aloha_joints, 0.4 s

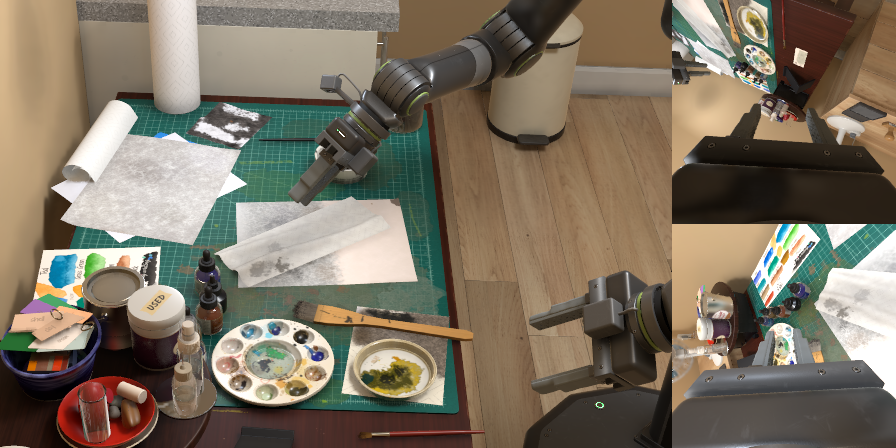R joints -2 29 104 9 -58 -91, 525 -430 181, 70 -22 -68, -71 -28 -64, 26. L joints 34 6 82 50 -85 -22, 633 68 285, 28 -71 -65, 68 62 -39, 65. Torso joints 845. Camera 1443 523 1118, -58 -56 -60, -71 70 4
[0.596, 0.101, 1.425, 0.864, -1.490, -0.381, 0.59, -0.032, 0.509, 1.818, 0.155, -1.007, -1.584, 0.23, 0.845]

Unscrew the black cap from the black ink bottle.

[0.614, 0.055, 1.303, 0.999, -1.423, 0.172, 0.59, 0.142, 0.350, 1.508, -0.135, -0.988, -2.099, 0.23, 0.845]
